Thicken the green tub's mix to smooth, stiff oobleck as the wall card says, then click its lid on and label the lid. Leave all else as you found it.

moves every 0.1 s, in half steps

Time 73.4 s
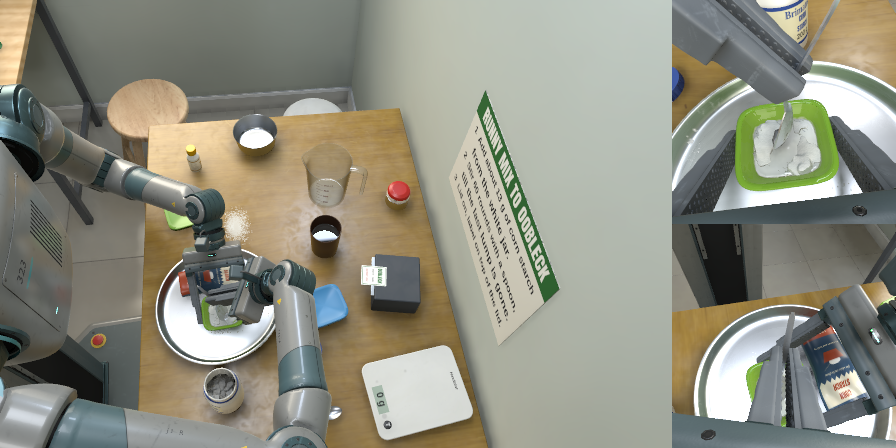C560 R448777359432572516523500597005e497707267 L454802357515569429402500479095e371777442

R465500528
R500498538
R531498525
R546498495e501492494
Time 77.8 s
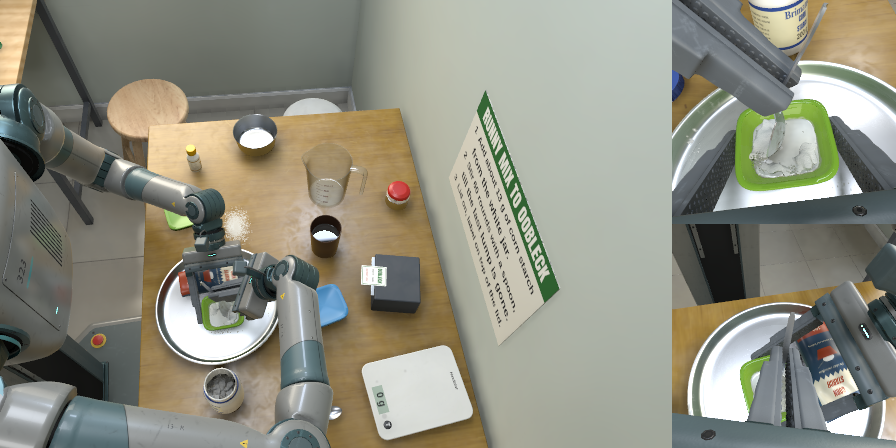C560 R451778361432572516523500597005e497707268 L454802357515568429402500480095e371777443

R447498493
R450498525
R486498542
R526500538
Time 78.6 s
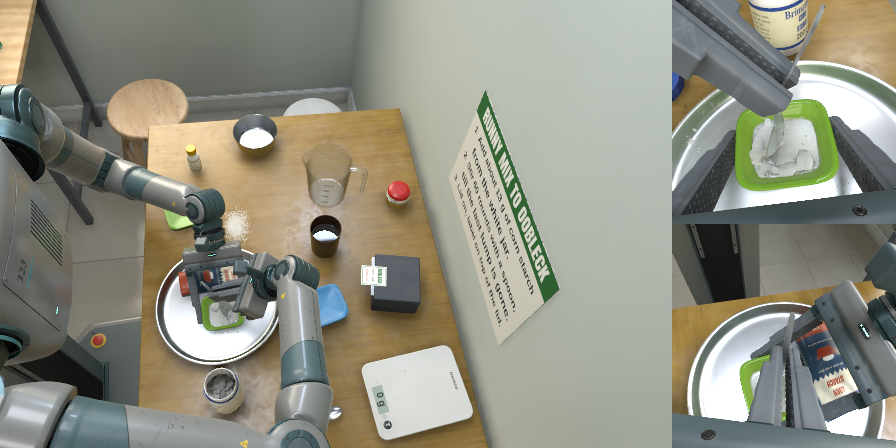C560 R451778361432572516523500597005e497708268 L454802357515568429402500480095e371777442

R445498493e500498500
R450500525
R486498542
R526498538
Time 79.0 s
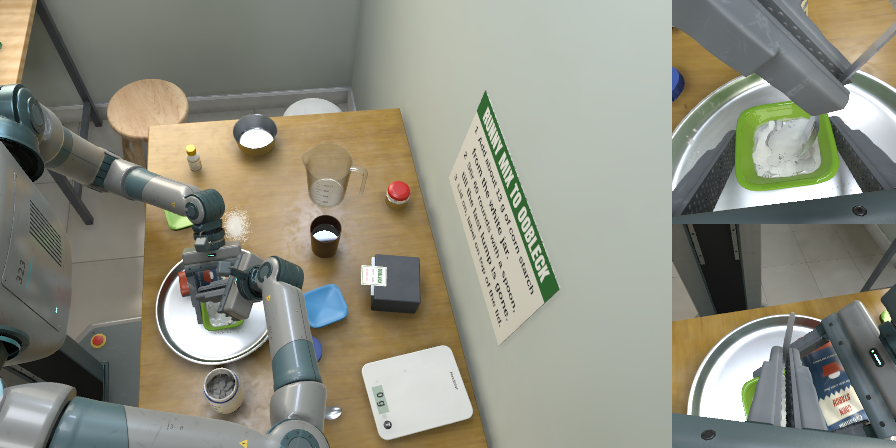C560 R444778362432572515522501598005e497708270 L454802357515568429402500479095e371777442

R551498505
R548498473
R512498455
R470498461
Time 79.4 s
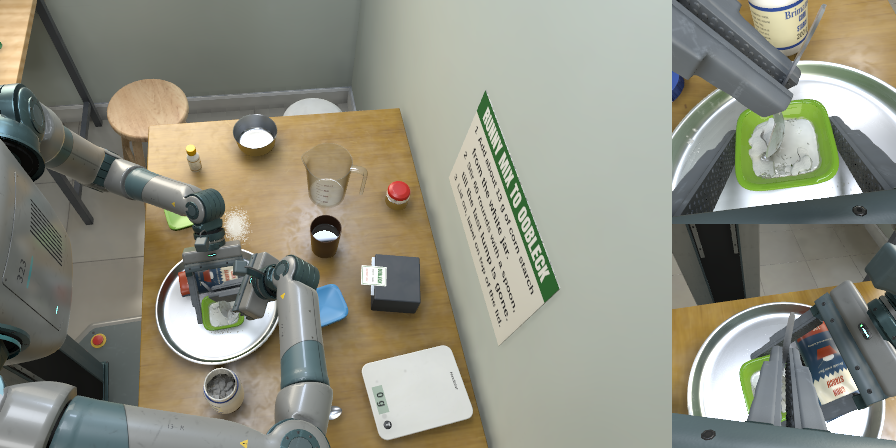C560 R451777361432572516523500597005e497708268 L454802357515568429402500480095e371777442

R445500493
R450500525e503504530
R486498542
R528498537
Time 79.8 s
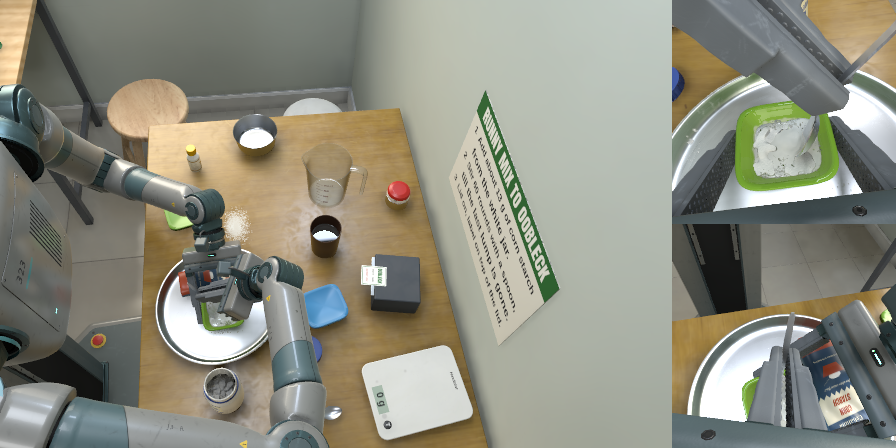C560 R444778362432572515522500597005e497708270 L454802357515568429402500479095e371777442

R551498505
R548498473
R510498455
R470498461
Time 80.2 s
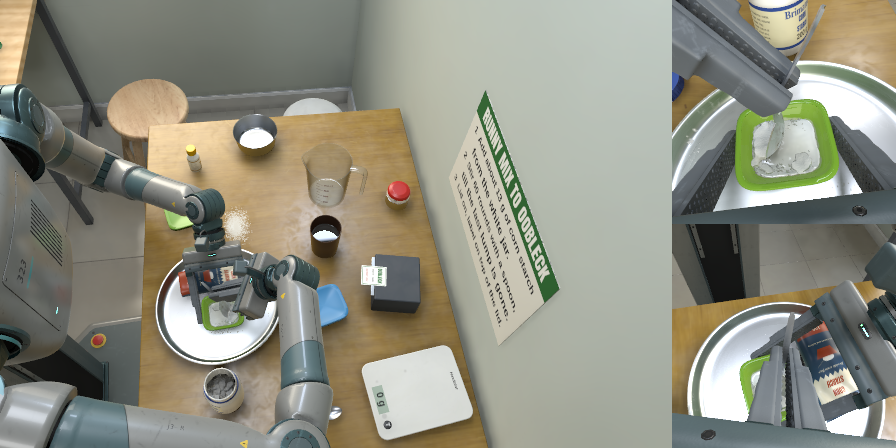C560 R451778361432572516523500597005e497708268 L454802357515568429402500480095e371777442

R445498493
R450500525
R486498542e505500546
R526498538
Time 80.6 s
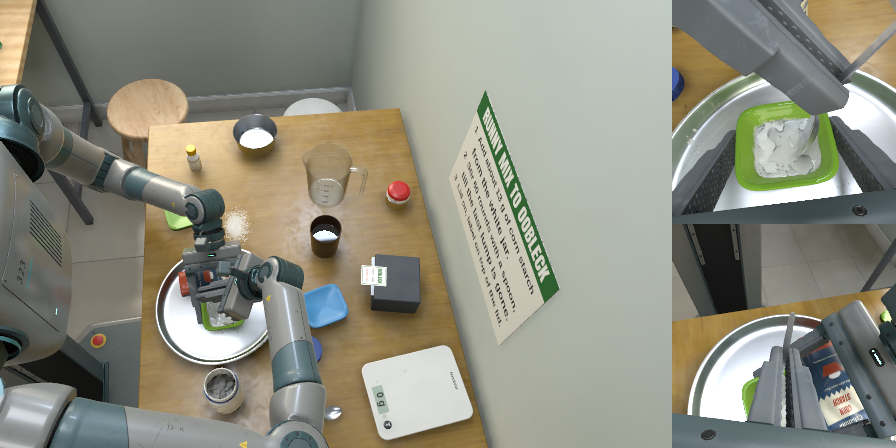C560 R444778362432572515522501598005e497709270 L454802357515568429402500479095e371777442

R551498505
R548498473
R512498461
R475498466
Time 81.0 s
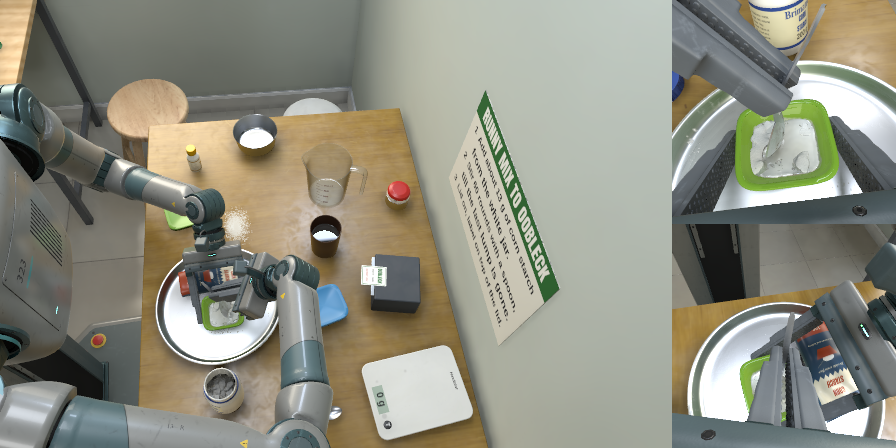C560 R451777361432572516523500597005e497708268 L454802357515569429402500480095e371777442

R464498481
hold
hold
hold
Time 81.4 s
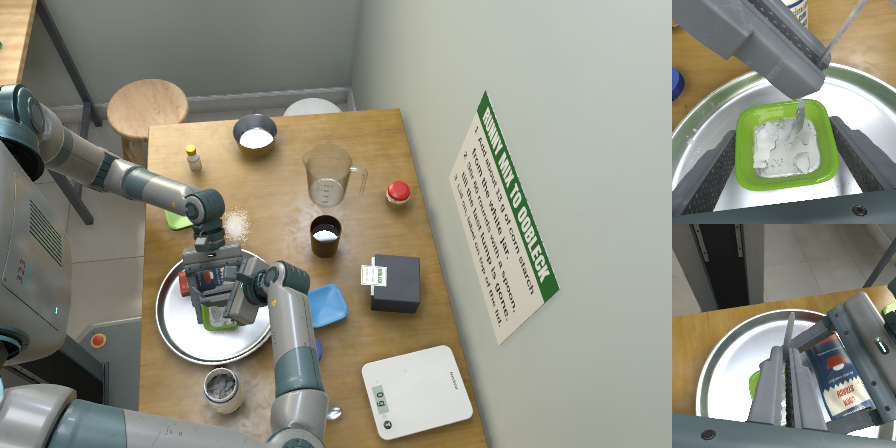C560 R447777359432572515522500597005e497708266 L454802357515568429402500479095e371777442

hold
hold
hold
hold
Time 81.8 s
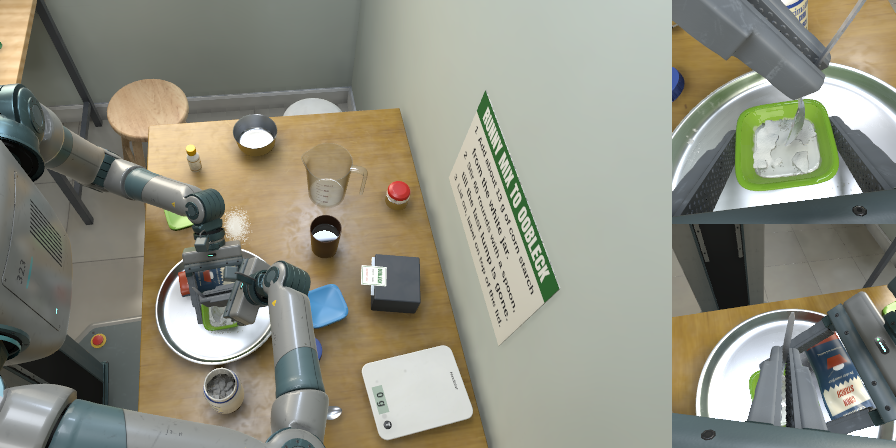C560 R447777359432572515522500597005e497708266 L454802357515568429402500480095e371777442

hold
R479500514
R469500529
R490500537
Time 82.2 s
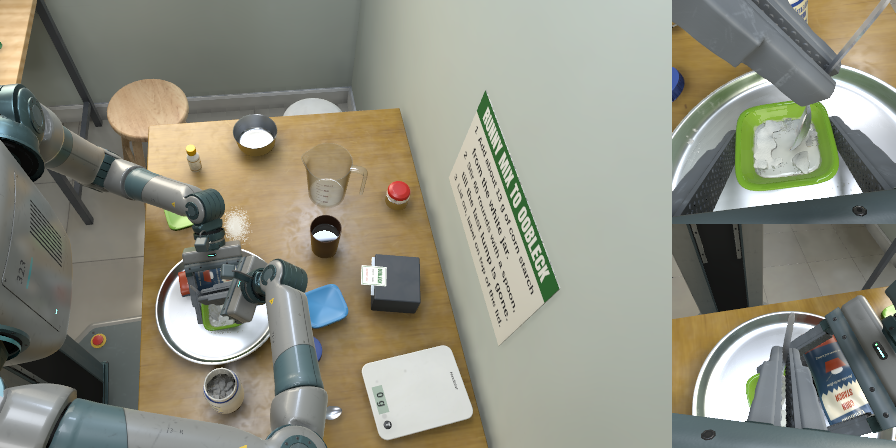C560 R444778360432572515522500597005e497708268 L454802357515569429402500479095e371777442

R525498534
R551498503e502494502
R546498473e501488474
R512498455
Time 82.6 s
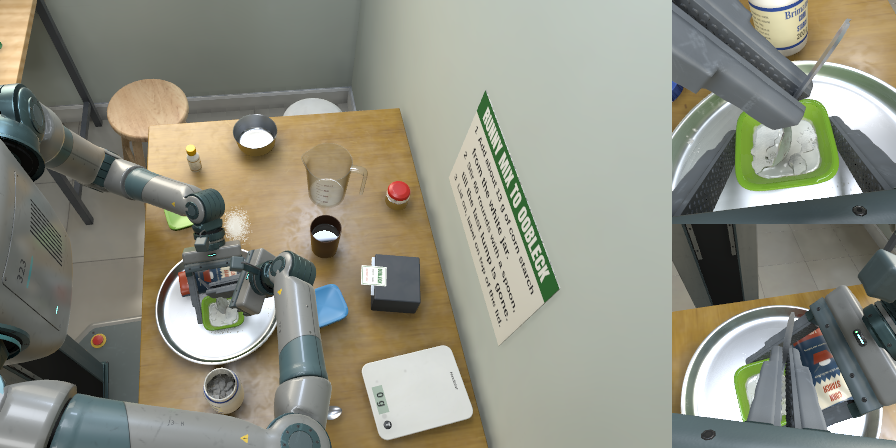C560 R450778363432572515522501597005e497708270 L454802357515568429402500480095e371777442

R470498461
R447498493
R450498525
R486498544
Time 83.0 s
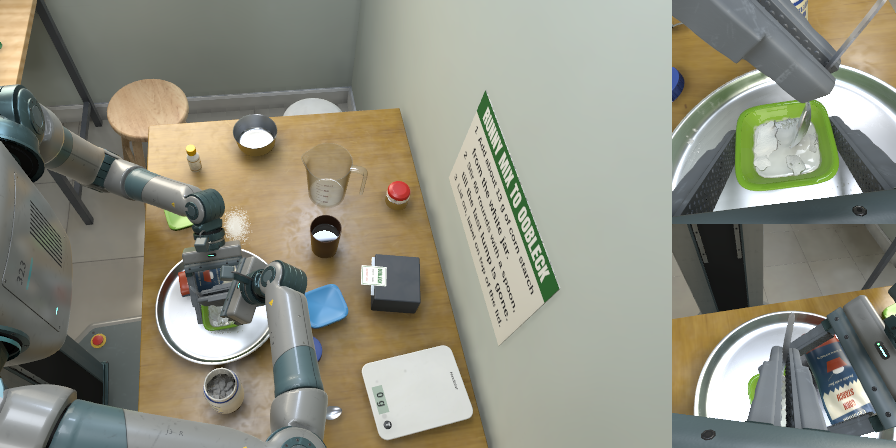C560 R444777360432572515522500597005e497708268 L454802357515569429402500479095e371777443

R526500538
R551498505
R547498471
R510498455
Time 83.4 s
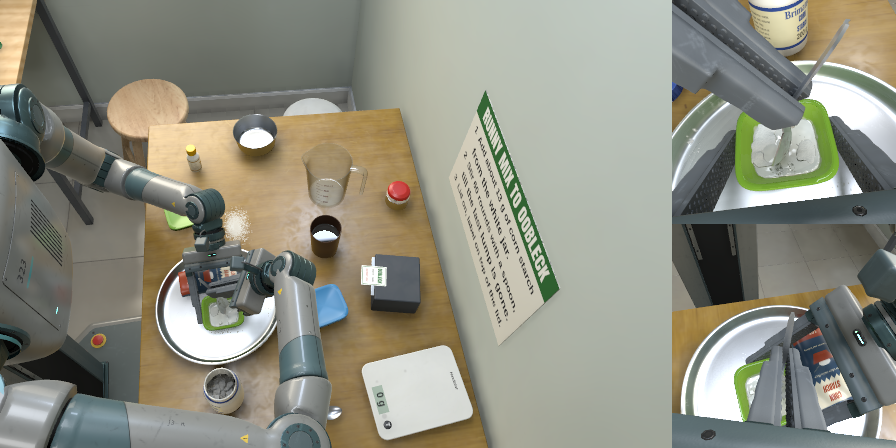C560 R450778363432572515522501597005e497708270 L454802357515568429402500480095e371777442

R470498461e497496466
R445500493e500498500
R450500525
R486498542
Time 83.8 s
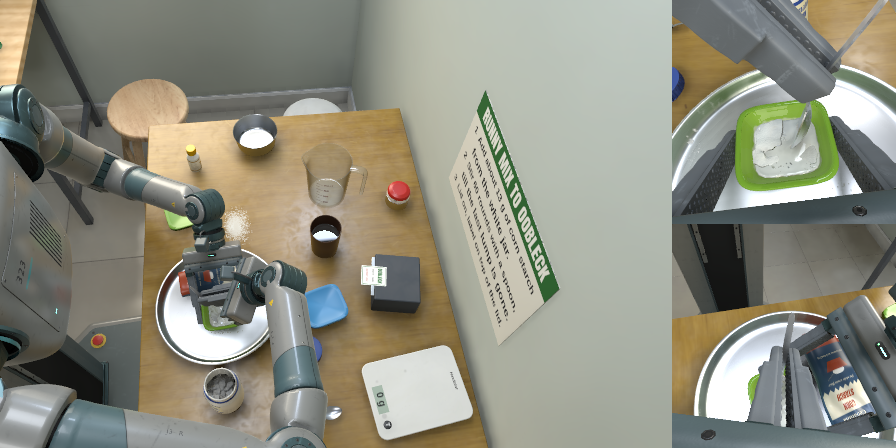C560 R444778360432572515522500597005e497708268 L454802357515569429402500479095e371777442

R526498538
R551498505
R548498473
R512498455
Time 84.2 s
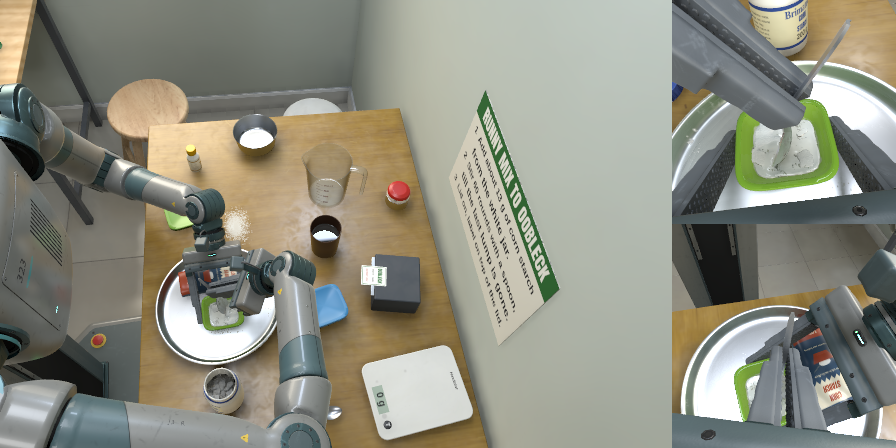C560 R450778363432572515522501597005e497708270 L454802357515568429402500480095e371777442

R470498461
R445500493
R450500525
R486498542e505502548
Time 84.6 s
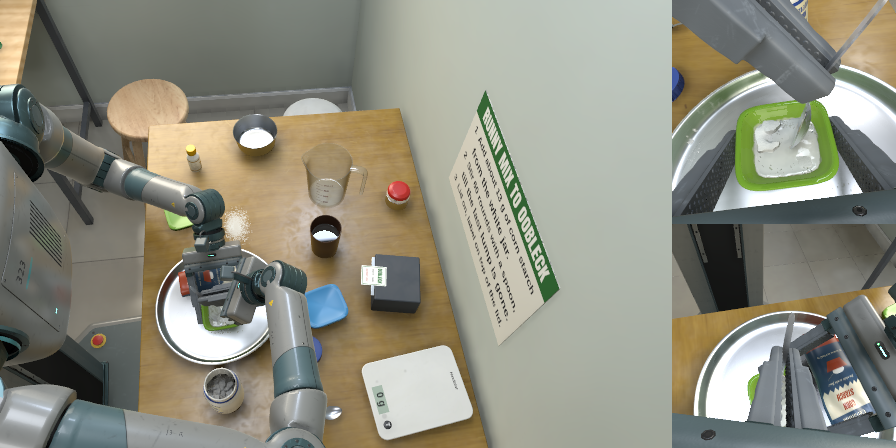C560 R444778360432572515522500597005e497709268 L454802357515569429402500479095e371777442

R526498538
R551498505
R548498473
R512498455
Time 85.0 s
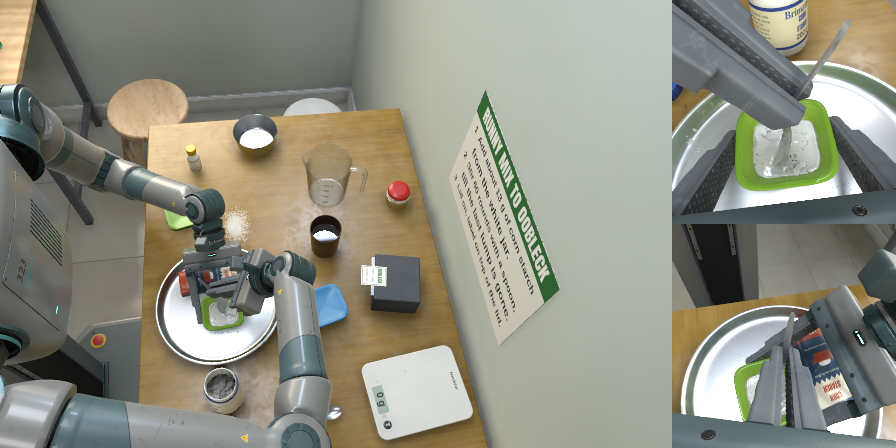C560 R450778363432572515522501597005e497708270 L454802357515568429402500480095e371777442

R470498461
R445498493
R450500525
R486498542
